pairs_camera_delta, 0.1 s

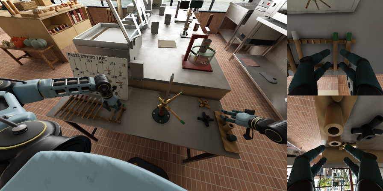R 497 109 559, 3 -9 100, -100 -3 2, 45, tips 18 -31 131, 19 31 131, -19 30 131, -19 -30 131. L -194 82 620, 0 63 78, 97 19 -15, 22, tips 19 19 132, 19 -19 131, -19 -19 131, -19 19 131. Base. Camera 1372, 0 -63 -78

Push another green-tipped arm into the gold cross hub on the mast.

R: position x=+0 y=+0 z=+0 rotation rx=+0.0 ry=+0.0 rz=+0.0 grip=-1 thumb thumb_x=+0 thumb_y=+0 thumb_z=+0 index index_x=+0 index_y=+0 index_z=+0 middle middle_x=+0 middle_y=+0 middle_z=+0 ring ring_x=+0 ring_y=+0 ring_z=+0 | L: position x=-1 y=+7 z=+8 rotation rx=+0.0 ry=+0.0 rz=+0.1 grip=-1 thumb thumb_x=+0 thumb_y=+1 thumb_z=+0 index index_x=+0 index_y=+0 index_z=+0 middle middle_x=+0 middle_y=+0 middle_z=+0 ring ring_x=+0 ring_y=+0 ring_z=+1 | base forward=+0 left=+0 turn_left=+0.0
